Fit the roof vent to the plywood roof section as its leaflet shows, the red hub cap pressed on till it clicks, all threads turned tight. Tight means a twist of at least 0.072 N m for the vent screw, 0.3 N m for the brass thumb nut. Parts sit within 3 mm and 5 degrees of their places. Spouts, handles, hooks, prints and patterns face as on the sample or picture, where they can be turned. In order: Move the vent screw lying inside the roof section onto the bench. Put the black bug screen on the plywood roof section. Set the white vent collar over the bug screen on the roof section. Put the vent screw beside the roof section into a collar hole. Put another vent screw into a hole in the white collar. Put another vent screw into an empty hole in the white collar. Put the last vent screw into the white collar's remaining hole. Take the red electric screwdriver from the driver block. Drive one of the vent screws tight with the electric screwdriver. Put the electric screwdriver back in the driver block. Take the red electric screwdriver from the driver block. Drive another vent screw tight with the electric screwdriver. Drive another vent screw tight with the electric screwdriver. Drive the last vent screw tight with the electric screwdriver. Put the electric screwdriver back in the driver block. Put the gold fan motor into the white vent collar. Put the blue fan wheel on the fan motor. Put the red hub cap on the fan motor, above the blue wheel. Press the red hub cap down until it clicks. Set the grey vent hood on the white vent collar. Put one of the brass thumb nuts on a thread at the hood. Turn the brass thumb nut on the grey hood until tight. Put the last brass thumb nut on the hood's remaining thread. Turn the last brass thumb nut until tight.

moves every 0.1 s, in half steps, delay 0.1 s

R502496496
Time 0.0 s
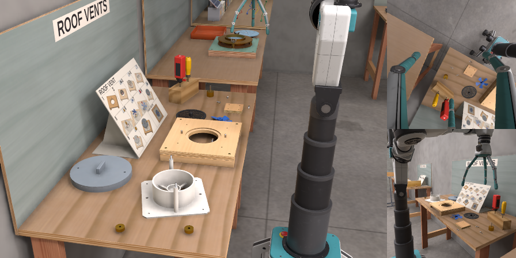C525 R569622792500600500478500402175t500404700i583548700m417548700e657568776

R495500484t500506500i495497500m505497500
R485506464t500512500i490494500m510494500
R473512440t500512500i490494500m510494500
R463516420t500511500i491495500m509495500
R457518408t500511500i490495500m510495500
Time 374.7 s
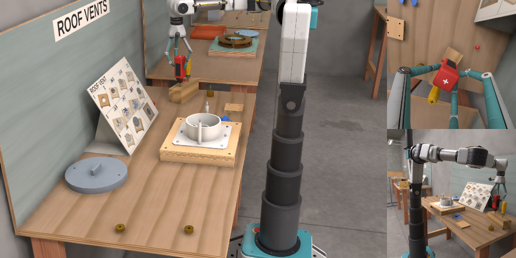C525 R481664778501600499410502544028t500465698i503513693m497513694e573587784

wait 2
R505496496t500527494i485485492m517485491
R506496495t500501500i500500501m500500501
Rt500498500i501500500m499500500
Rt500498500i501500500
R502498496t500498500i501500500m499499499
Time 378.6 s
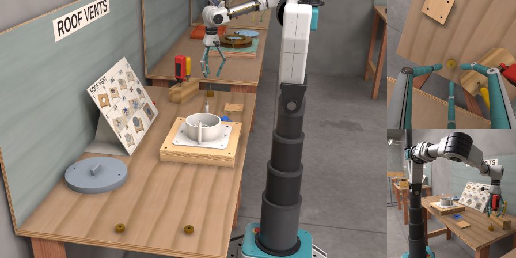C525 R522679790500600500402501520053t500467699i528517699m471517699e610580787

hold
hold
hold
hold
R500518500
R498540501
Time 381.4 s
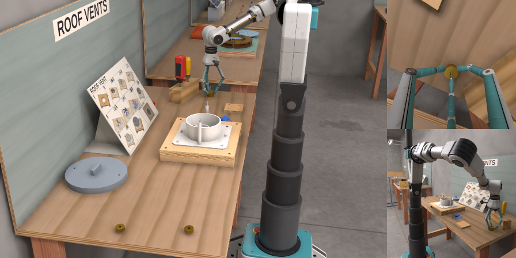C525 R521701790500600500402500521031t500477698i519511698m482510698e604585787

R501454494500498500500
R497420482500494500500
R490400460500486500500
R480404423500474500500
R472424384500462500500
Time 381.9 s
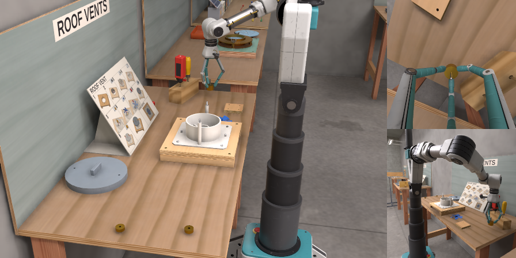C525 R521689787500600500401500516031t500477698i519511698m482510698e606582787

R464442357500454500500
R461452347500450500500
R460454345500450500500
R462454344500448500500e427514499
R466454343500448500500
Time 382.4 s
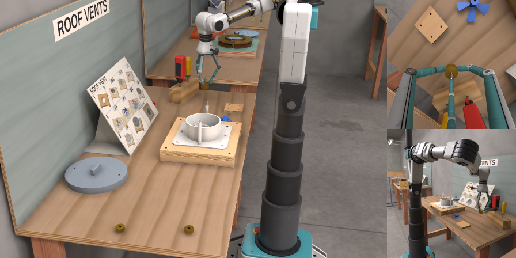C525 R513678759500600500401500484031t500477698i519511698m482510698e600584787

R471454343500448500500
R475456342499448498500
R479454341499448498500
R485454339500448500500
R491454340500448500500
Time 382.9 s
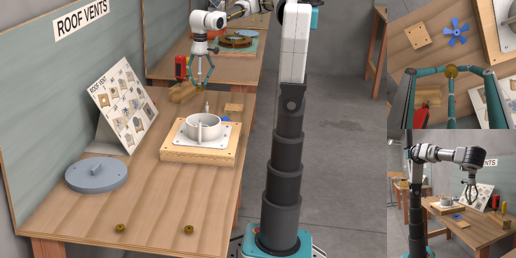C525 R507669724500600500415500447031t500477698i519511698m482510698e575589784

R495454339500448500500t500515496i479487491m522489491e384508461
R501456340500448500500e380504452
R505456339500448500500e374496441
R513456339500448500500
R515456339499448498500
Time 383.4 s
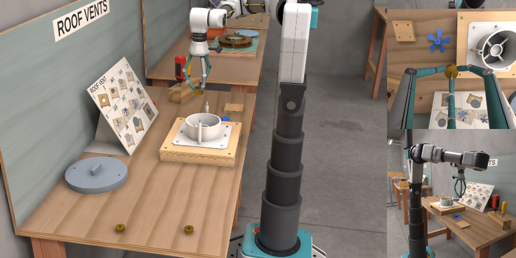C525 R506661696500600500437500422031t500477698i519511698m482511698e554590776

R518456340499448498500
R518462340499448498500
R519476344500450500500i478487491m520488492
R514522368498458501500
R512572399498468501500
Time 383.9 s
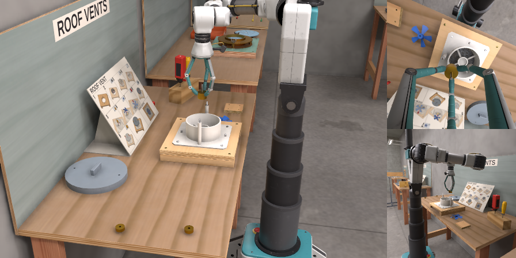C525 R509654664500600501469501405031t500477698i519511698m482511698e527589755

R509606438497480500500
R506612471
R504594489
R503570498
R503540498
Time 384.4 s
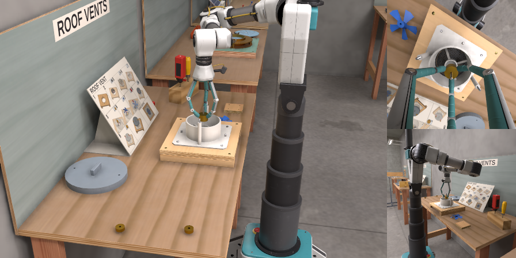C525 R510675654501600500480500402031t500477698i519511698m482510698e522603744

R503518498501500502500
hold
hold
hold
R500498497
R499500498499500498500
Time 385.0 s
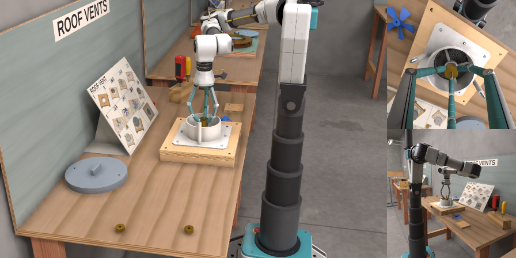C525 R510677654500600500480500402031t500477698i519511698m482510698e522604744

R499502498
R499506498e503494508
R500508497500500497500e502500503
R500510497e502500503
R500512497
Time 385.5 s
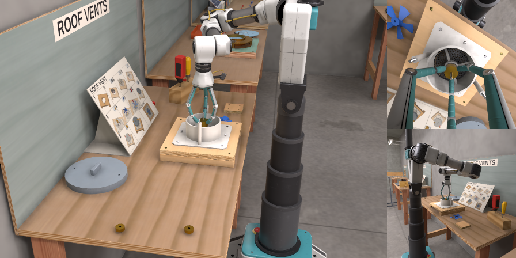C525 R510679654501600499480500402031t500477698i519511698m482510698e523604744

R502514499
R503514498
R503514498
R502512496
R500512497
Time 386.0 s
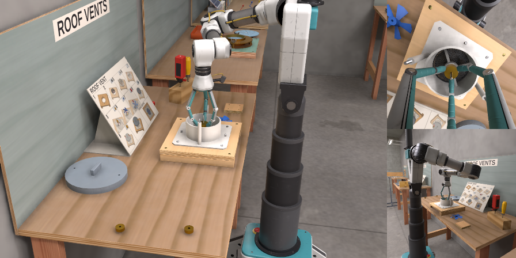C525 R510682654502600500480500402031t500477698i519511698m482510698e523606744

hold
hold
R502498499
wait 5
Rt500510497i484491494m514492495
Rt500503500i495497499m504498499
Rt500499500i501500500m499500500
Rt500499500i501501500m499501500
Rt500498500i501501500m499501500
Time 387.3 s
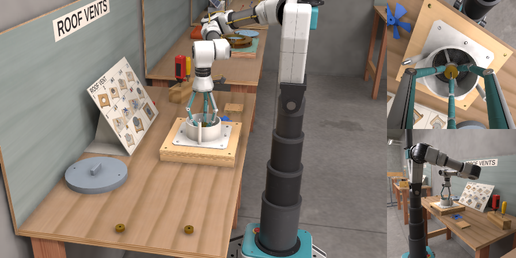C525 R510683654502600500480500402035t500475698i521512699m480512698e523606744

hold
Ri501500500
Rt500501500
Rm499500500
Rt500499500i502501500m497501500
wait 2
Rt500499501m499501501
Rt500499501i501501501m499501501
Rt500499501m499501501
R502484499
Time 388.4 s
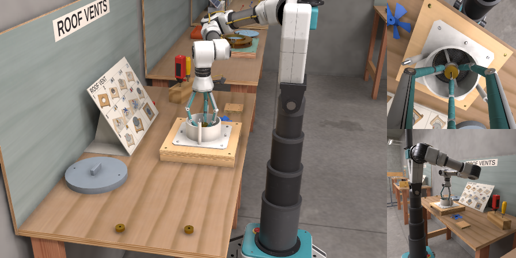C525 R510683654502600500480500402043t500472699i524514700m476514699e523607744

R503462498
R500434497
R502410496
R503408498501500502500
R503422498501500504500
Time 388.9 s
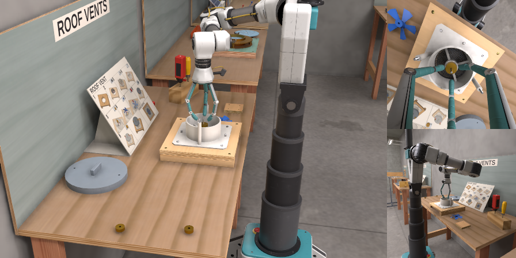C525 R510673654501600500480500402043t500472700i525514700m476514700e522602744

R503448498
hold
hold
R500494497
hold
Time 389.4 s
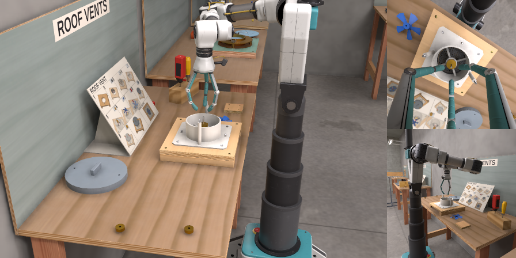C525 R510664654500600500480500402043t500472700i525514700m476514700e520596745

hold
B499501500
B490503500
B475508500
B461512501
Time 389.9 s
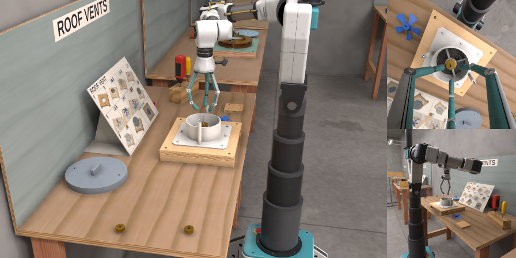C525 R513664652500600499480499402043t500472700i524514700m476514700e524596742

B455515501
B456514501
R498500497 B465511500
B479506500
hold
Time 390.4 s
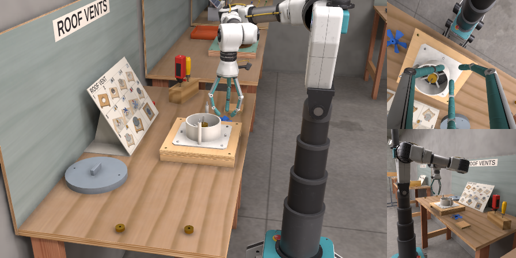C525 R532664639499600500480500402043t500472700i525514700m476514700e542596731

hold
hold
hold
hold
hold
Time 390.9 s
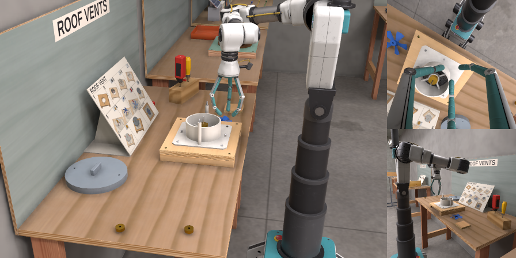C525 R532664642500600499480499402043t500472700i525514700m476514700e542596732

hold
hold
hold
hold
R501498519500502500500
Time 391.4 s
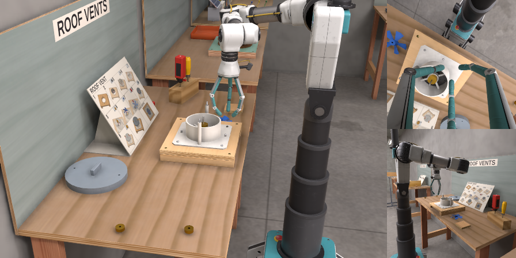C525 R532664641500600500480500402043t500472700i525514700m476514700e542596731

R501498544500504500500
R499498580500510500500
R499500610500512500500
R497504634500516500500
R498510646500516500500
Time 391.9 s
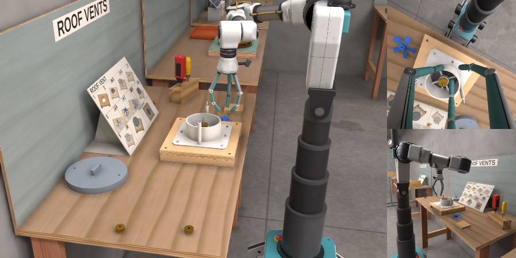C525 R531664654500600499475499403043t500472700i525514700m476514700e550595741

R498522648502516499500
R499532647503516500500
R499544643503516500500
R499554640503516500500
R498564636500514500500e618494552
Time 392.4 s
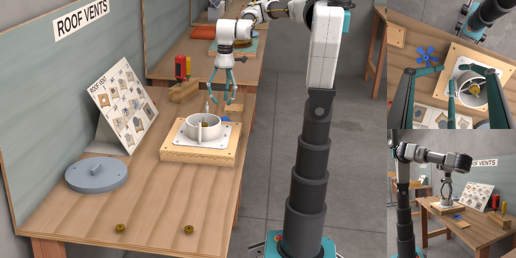C525 R531671687500600500463500407043t500472700i525514700m476514700e580594764

R496570630500514500500e605492541
R499568613501512502500
R499564593503510500500
R500554557
R501546529
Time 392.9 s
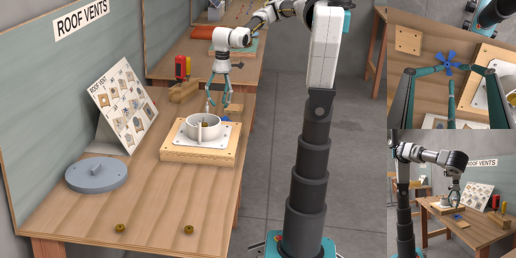C525 R530685709500600500456500410043t500472700i524514700m476514700e595594770

R502530509501502502500
hold
R500504497
hold
R500498497
hold
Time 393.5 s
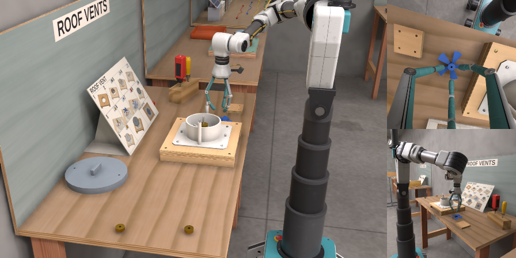C525 R530689711500600500455500411043t500472700i525514700m476514700e596595770

R500506497
R500524497
R499542496
R499556496
R500556497500498500500
R502546499
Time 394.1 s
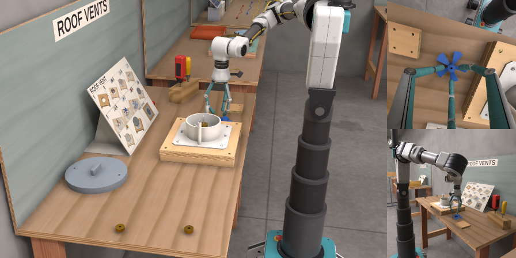C525 R530695710500600500455500411043t500472700i524514700m476514700e595598769

R502530499
hold
R502506496
hold
hold
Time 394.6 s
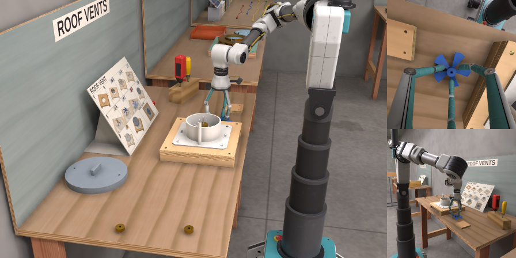C525 R530702711500600500456500410043t500472700i525514700m476514700e595600768

hold
Rt500503500i497498500m503498500
Rt500505500i495497500m504497500
Rt500505500i495497500m505497500
Rt500505500i495497500m505497500
Rt500505500i495497500m505498500
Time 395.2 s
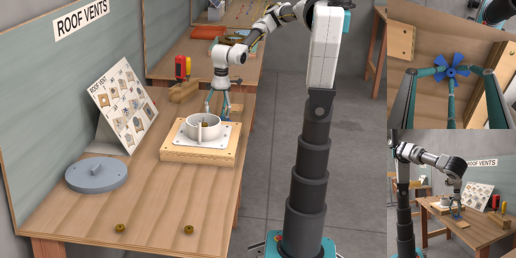C525 R530702710500600500456500410033t500477700i520511700m480512700e595601768

Rt500505500i495497500m505498500
Rt500505500i495497500m505497500
Rt500505500i495497500m504497500
Rt500503499i495497498m504497498
Rt500508497i489494496m510494496
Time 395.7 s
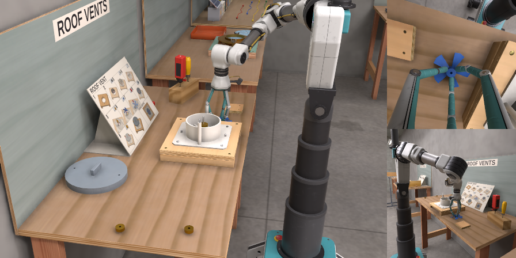C525 R530702710500600500456500410021t500483700i515508701m485509700e595600768

Rt500512495i484491493m516491493
Rt500513495
Rt500511496m516490493
hold
Rm516491494
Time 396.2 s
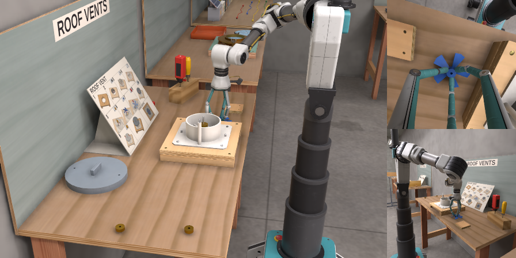C525 R530702710500600500456500410019t500484699i513508699m486509699e595601768

hold
hold
R502476499
R502452499
R499414498
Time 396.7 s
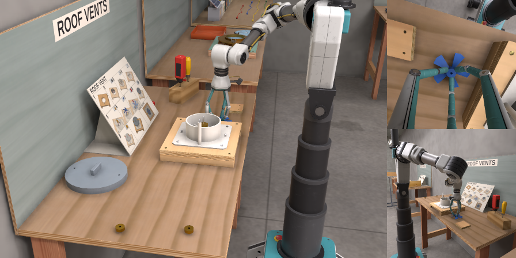C525 R530701710500600500456500410019t500484699i514508699m486509699e595600768

R499382496e511446514
R495358484500498500500
R491350467500492500500
R482360436500484497500
R472376409502476499500i484493494m516490494
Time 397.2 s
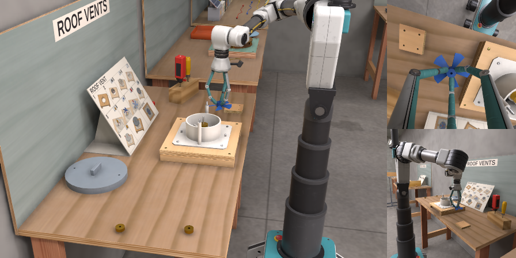C525 R528676708499600500458499409019t500484699i514508699m486509699e593590770

R463394383502468499500
R457412368500464500500e376478447
R454432357500462500500e367482432
R451452350500462500500e365488418
R451474347499460498500e368496406
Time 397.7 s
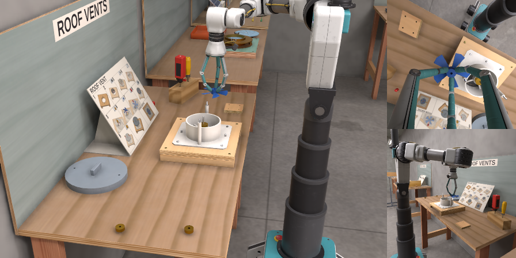C525 R520657684500600500479500402019t500484699i513508699m485509699e567586758

R451492350499460498500e380502402
R460508368500466500500
R467522392498472501500
R479538428498482501500
R489552458498488501500
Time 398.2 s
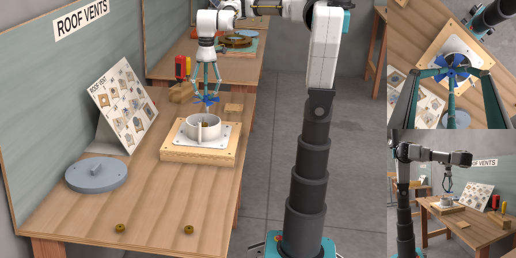C525 R511657657501600500503500400019t500484699i513508699m485509699e547588740

R496554481
R501550492
R502532496
hold
Rt500510497m517491493
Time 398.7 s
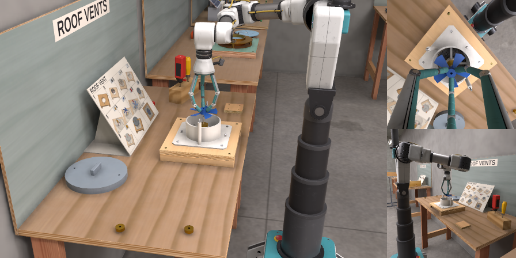C525 R510667654500600500507500400019t500484699i513508699m485509699e546593738

hold
hold
R503500498498496501500
R504502499497494502500
R504506499497494502500
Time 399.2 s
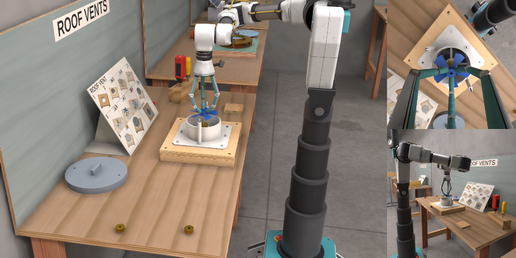C525 R510667654500600499507499400019t500484699i513508699m485509699e546593738

R503508500
R502512499
R500514497
R500518497
R502524496
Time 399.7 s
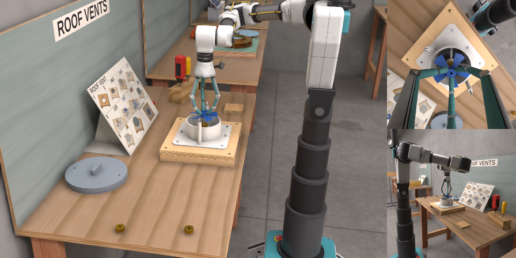C525 R510670654499600498510498401019t500484699i513508699m486509699e548595739

R503530498
R503534498
R502536499
R502534499
R503526498
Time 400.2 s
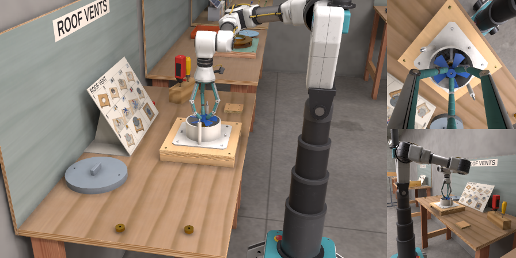C525 R510675654499600498510498401019t500484699i513508699m486509699e548598739

hold
hold
hold
hold
R502508499
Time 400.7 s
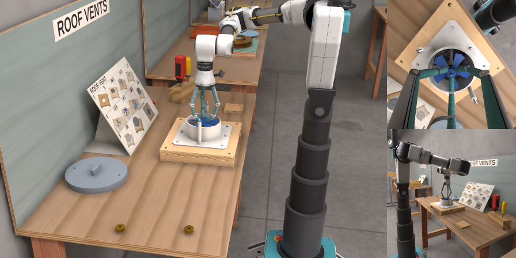C525 R510678654499600498510498401019t500484699i513508699m485509699e548599739

R502512499
hold
hold
hold
R503504498
R503498498t499509498i484492494m517492494
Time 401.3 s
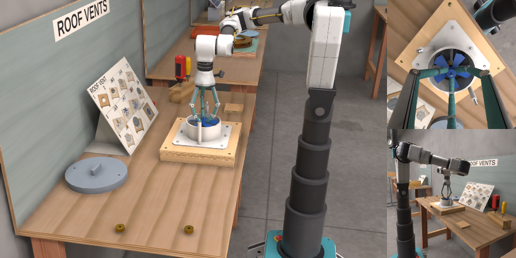C525 R510678654499600498510498401019t500485698i513508699m486509699e548599739

R502496496
hold
hold
hold
Rt500505499i492496497m509496497
R502496499t500500499i499500500m500500501
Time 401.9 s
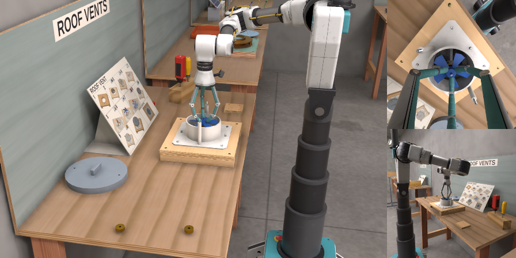C525 R510677654499600498510498401022t500483699i514508699m484510700e548599739

Rt500499500i501501500m499500500
R502494499t500498500i501501500m499501500
Rt500498500i502501499m499501499
Rt500497500i502501500m498501500
Rt500497500i503502500m497502500
Rt500497500i504502500m498501500
hold
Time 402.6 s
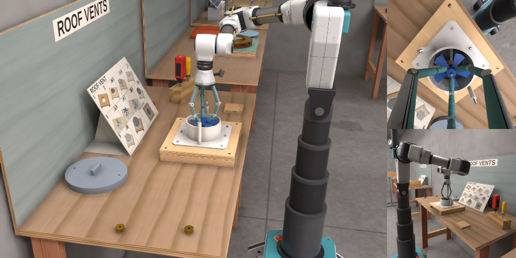C525 R510677654499600498510498401028t500479699i517510699m482511699e548599739

Ri502501500m499500500
R502488496t500499500
R502470496
R502448496
R500430497502500499500e491458502
